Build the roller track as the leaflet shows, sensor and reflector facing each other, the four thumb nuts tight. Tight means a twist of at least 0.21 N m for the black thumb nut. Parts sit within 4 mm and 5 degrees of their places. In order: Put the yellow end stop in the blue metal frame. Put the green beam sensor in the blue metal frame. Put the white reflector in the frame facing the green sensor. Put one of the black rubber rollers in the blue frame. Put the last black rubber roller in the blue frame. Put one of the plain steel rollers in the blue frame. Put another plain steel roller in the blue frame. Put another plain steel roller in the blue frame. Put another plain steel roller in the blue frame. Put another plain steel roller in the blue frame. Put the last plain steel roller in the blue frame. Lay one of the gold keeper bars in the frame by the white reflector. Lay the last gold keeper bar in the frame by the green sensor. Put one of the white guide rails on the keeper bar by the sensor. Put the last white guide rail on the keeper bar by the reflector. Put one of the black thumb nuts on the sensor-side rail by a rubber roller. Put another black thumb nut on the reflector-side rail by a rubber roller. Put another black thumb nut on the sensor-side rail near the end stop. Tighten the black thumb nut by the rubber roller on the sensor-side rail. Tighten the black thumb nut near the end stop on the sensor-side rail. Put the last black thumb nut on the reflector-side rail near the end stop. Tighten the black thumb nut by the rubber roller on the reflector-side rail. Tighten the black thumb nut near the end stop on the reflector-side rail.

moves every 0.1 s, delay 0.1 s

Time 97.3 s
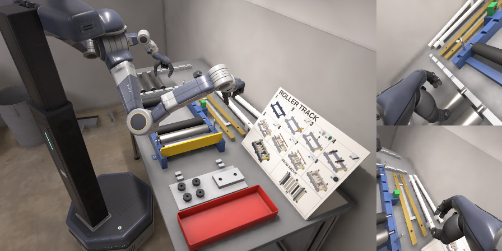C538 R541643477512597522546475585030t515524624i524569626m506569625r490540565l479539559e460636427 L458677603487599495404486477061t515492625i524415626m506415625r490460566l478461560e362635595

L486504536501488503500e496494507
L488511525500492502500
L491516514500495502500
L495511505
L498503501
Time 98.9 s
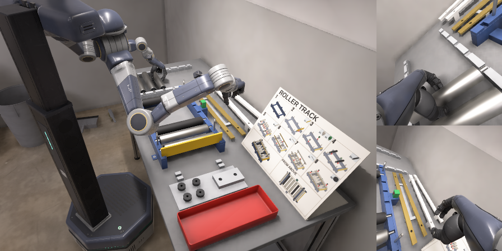C538 R541643477512597522546475585030t515524624i524569626m506569625r490540565l479539559e460636427 L449692615484599494409483463041t515483625i524427626m506426625r490460566l478461560e357639593

Lt500495500m500499500
L498499500t500495500m500499500
Lt501491498i499507498m500506498r500500499l501500499
Lt501482495i498513497m499512496r500500497l501500497
Lt502474492i498517496m499516495
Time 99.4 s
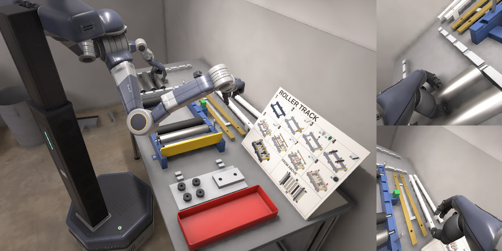C538 R541643477512597522546475585030t515524624i524569626m506569625r490540565l479539559e460636427 L449693615484599494409483463035t515478624i524428625m507428625r490460565l479461559e357640592

L499497500m499514495r500500497l501500497
L499484500r500500497l501500497
L499469499e500490509
L500456496500502499500m500513496r500500497l500500498e501486513
L501449490499504498500e503486512
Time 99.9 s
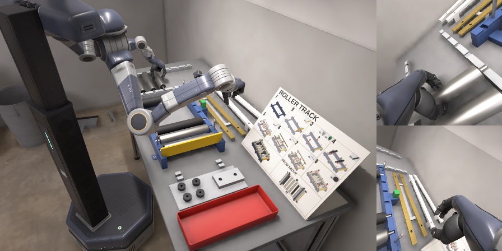C538 R541643477511597522546475585030t515524624i524569626m506569625r490540565l479539559e460636427 L449688615484599494409483463033t515478624i524429625m506429625r490460561l479461555e356638594

L504450480498507497500r500499497l500499498e504488510
L506456471498511496500e506490508
L508464463498515495500e507493504
L510471458497516495500r500499499l500499499e509496501
L510479456497517495500e510498499
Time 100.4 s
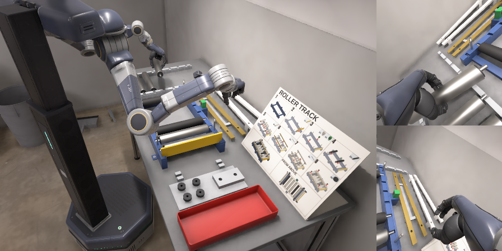C538 R541643477512597522546475585030t515524624i524569626m506569625r490540565l479539559e460636427 L453663600490599494402489483033t515478624i524430625m506429625r490459557l479460552e359632598

L510484457497517494500e509500498
L510488457497517494500t502474492r499499499l500499499e509502496
L509490456497517494500e511502495
L509492457497517494500e511502495
L510494457496517494500e512503494
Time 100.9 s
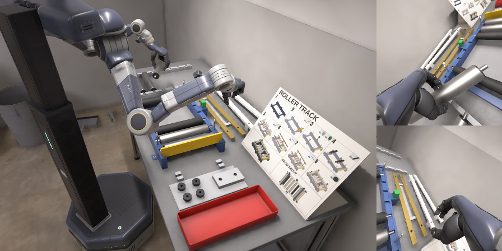C538 R541643477512597522546475585030t515524624i524569626m506569625r490540565l479539559e460636427 L460657579497600491401498512033t515478624i524430625m506429625r490458556l478458551e363633596

L510496457496517494500e514503493
L510497457497517494500e515502493
L509498457497517494500e516501492
L509498457497517493500e517501491
L510498457497517493500e518500490
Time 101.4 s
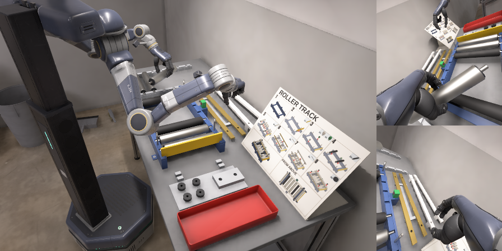C538 R541643477512597522546475585030t515524624i524569626m506569625r490540565l479539559e460636427 L467655553505599485412512546033t514478624i524430625m506429625r490458556l478458551e373634592

L510498457497517494500e520499489
L510498458497517494500e521498488
L509498458497517494500e522498487
L509498457497517494500e523497486
L510499457497517493500e524496484
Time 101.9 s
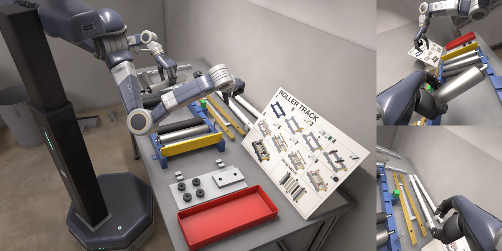C538 R541643477512597522546475585030t515524624i524569626m506569625r490540565l479539559e460636427 L473655531510597478431522568033t514478624i524430625m506430625r490458556l478458551e382634587

L510501458497516493500
L509504460497516494500
L508510464497514495500
L506516470498512496500
L503521480499508497500
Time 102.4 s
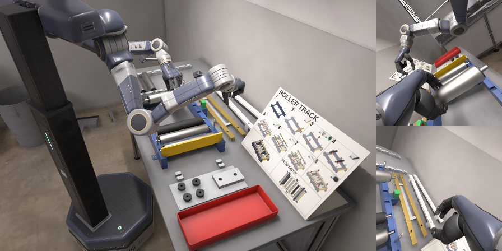C538 R541643477512597522546475585030t515524624i524569626m506569625r490540565l479539559e460636427 L481659507512594469459533585033t514478624i524430625m506430625r490458556l478458551e397632574

L501521490499504498500
L499513497
L498503500
L498498501
hold
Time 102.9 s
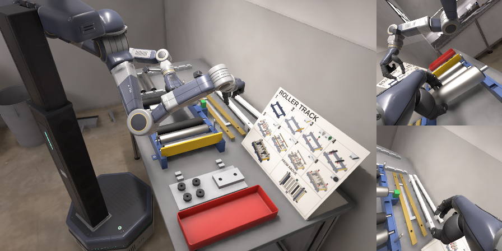C538 R541643477512597522546475585030t515524624i524569626m506569625r490540565l479539559e460636427 L482667503512594468465535587033t514478624i524430625m506430625r490458556l478458551e397634570

L499499500
L499506500
L499514500500499499500
L499520500t504473492i499513497r500499500
L499522500501499500500e499503495
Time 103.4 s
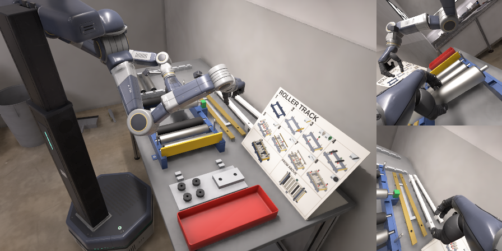C538 R541643477512597522546475585030t515524624i524569626m506569625r490540565l479539559e460636427 L482672503513594468464535587033t514478624i524430625m506430625r490458556l478458551e396635569

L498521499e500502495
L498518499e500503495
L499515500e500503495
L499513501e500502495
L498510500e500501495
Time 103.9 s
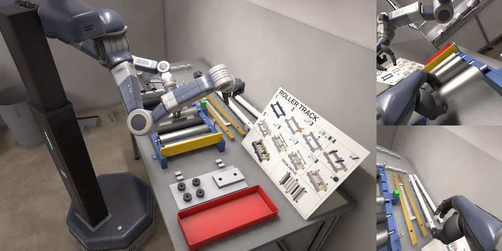C538 R541643477512597522546475585030t515524624i524569626m506569625r490540565l479539559e460636427 L482683503513594469464534587033t515478624i524430626m506430625r490457556l478458551e396638567

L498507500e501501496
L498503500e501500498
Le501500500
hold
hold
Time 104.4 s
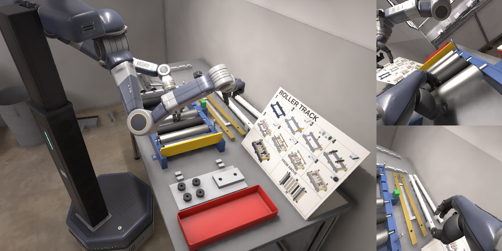C538 R541643477511597522546475585030t515524624i524569626m506569625r490540565l479539559e460636427 L482687503513594469464534587022t516471623i524435625m506434624r490457556l478458551e396638565

L498499501t500480493i498510497m499511496
L499501500t500487497i499506499m500507498
L499500500t500497499i500501500m500501500
L499498500t501500500i501498500m500498500
Lt501501500i500497500m500497500
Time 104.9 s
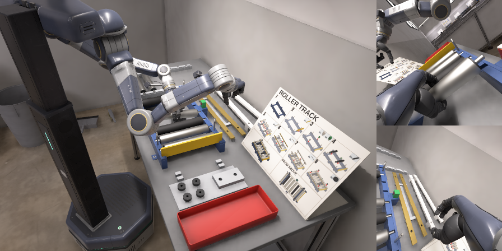C538 R541643477512597522546475585030t515524624i524569626m506569625r490540565l479539559e460636427 L482687503514594469464534587020t517472623i524437624m506435624r490457556l478458551e395639565

Lt500502500i500496500m500496500
L498497500t500504500i500493500m500494500r500500501l500500501
Lt499514500i500483500m500484500r500501502l500501504
Lt499517500i500479500m500480500r500502506l501503504
Lt499515500i500485500m500487500r500501503l500501504
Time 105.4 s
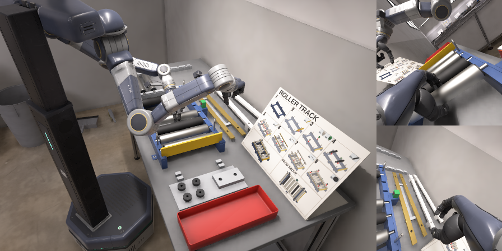C538 R541643477512597522546475585030t515524624i524569626m506569625r490540565l479539559e460636427 L482686503513594469464534587047t516484624i524422625m506421625r490458558l478459553e396638565

Lt499505500i500496500m500497500r500503504l500500502
Lt500499500i500502500r500502504l500500502
hold
Ll501500502
Lr500499501
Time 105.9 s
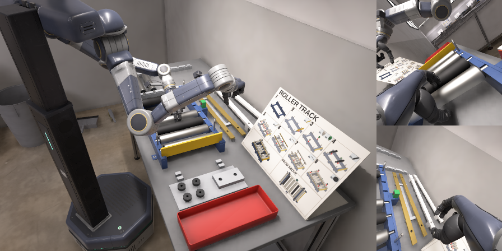C538 R541643477512597522546475585030t515524624i524569626m506569625r490540565l479539559e460636427 L482686503513594469464534587063t515492624i524414625m506414625r490461564l478460557e396638565

L498495501r500499501l501500502
L497483506r500499501
L494471513500498500500
L490466523500494501500
L485470532501491503500e480500528
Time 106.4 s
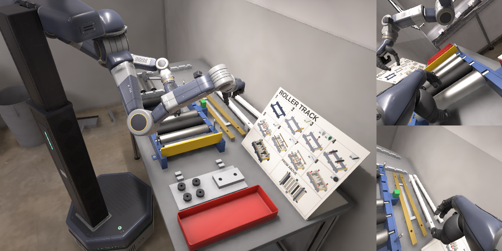C538 R541643477511597522546475585030t515524624i524569626m506569625r490540565l479539559e460636427 L480678507514594469461534586062t515492624i524414625m506414625r490460566l479460559e394638569

L483480539502487505500
L482490541502484505500
L482496540502483506500
L483499540503482506500
L483500540503482506500
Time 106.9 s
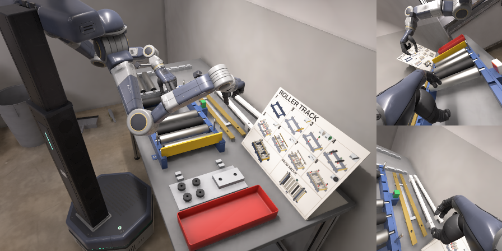C538 R541643477512597522546475585030t515524624i524569626m506569625r490540565l479539559e460636427 L471670529513596476436527572062t515492624i524414625m506414625r490460566l479460559e379641581

L483499540503483505500e473504509
L484499540503483505500
L483500540502483506500
L483500540502483506500
L483499540503483506500
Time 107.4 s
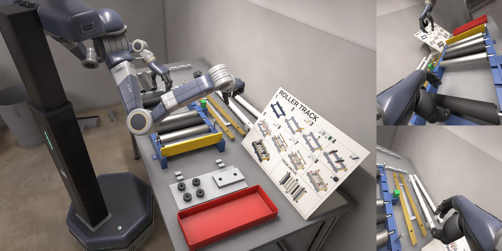C538 R541643477512597522546475585030t515524624i524569626m506569625r490540565l479539559e460636427 L461670553509598484412515545062t515492624i524414625m506414625r490460566l479460559e361645584

L483499540503483505500
L484499540503482505500
L484499540503482506500e487499504
L483499540503483506500e488498506
L483500540503483505500e489498504
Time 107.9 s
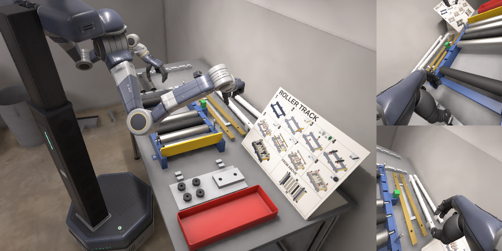C538 R541643477512597522546475585030t515524624i524569626m506569625r490540565l479539559e460636427 L452670575503600491401504514062t515492624i524414625m506414625r490460566l479460559e352646585

L484500540503483505500
L484499541503483506500
L483500540502482506500
L483503540502482505500
L484507538503484505500
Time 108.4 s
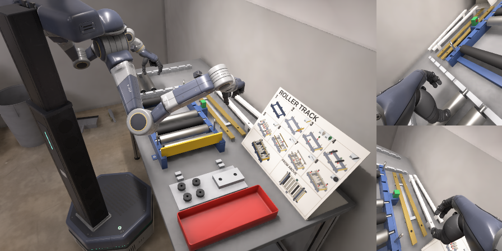C538 R541643477512597522546475585030t515524624i524569626m506569625r490540565l479539559e460636427 L444671595496600495401495484062t515492624i524414625m506414625r490460566l479460559e348646586

L485513533503486505500
L487518527502488504500
L490523516501493502500
L494522506501497501500e494505493
L497513500501499500500e496503496
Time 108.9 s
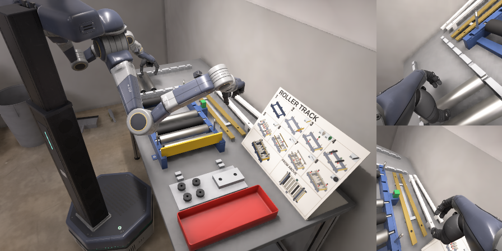C538 R541643477512597522546475585030t515524624i524569626m506569625r490540565l479539559e460636427 L437680609490599496408489464062t515492624i524414625m506414625r490460566l479460559e346647584

L498504500
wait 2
L499499499
Lt500498500i500503500m500501500
L498503499t500494500i500506500m500505500
L497510500499500500500
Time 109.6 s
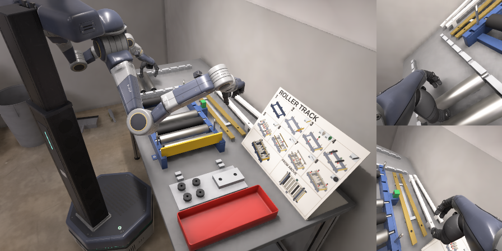C538 R541643477512597522546475585030t515524624i524569626m506569625r490540565l479539559e460636427 L437683609490599497408489463058t515490624i524417625m506416625r490460566l479460559e345648582

L497514500t500495500i500505500m500505500
L497515500t500496500i500505500m500505500
L497514499500500499500t500496500i500505500m500505500
L498513499t499496500i500504500m500505500
L498510499t499496500i500504500m500504500
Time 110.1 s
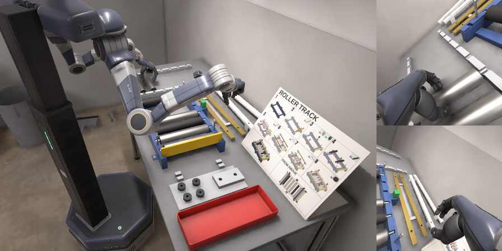C538 R541643477512597522546475585030t515524624i524569626m506569625r490540565l479539559e460636427 L436690609490599496408489463044t516483624i524425625m506423625r490460566l479460559e344650579

L498509499t500496500i500504500m500504500
L498506500t500496500i500504500m500504500
Lt500496500i500499500m500499500
Lt500499500i499500500m500501500
Lt501488498i499506499m500506499r500500498l500500499
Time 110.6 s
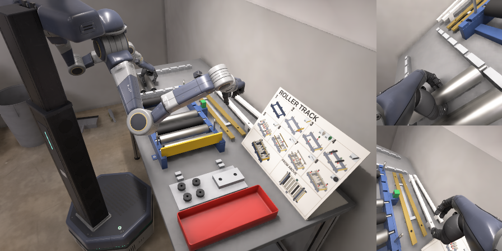C538 R541643477512597522546475585030t515524624i524569626m506569625r490540565l479539559e460636427 L436693609490599496408489463038t515479624i524426625m506426625r490460566l479460559e343651578

Lt502479495i499512498m500511497r500500497l500500497
Lt502474492i499514497m500513495r500500497
Lr500500497l501500498
L499488500t502474492i498514497m499514496r500500497l501499498
L499473500r500500497l501499498
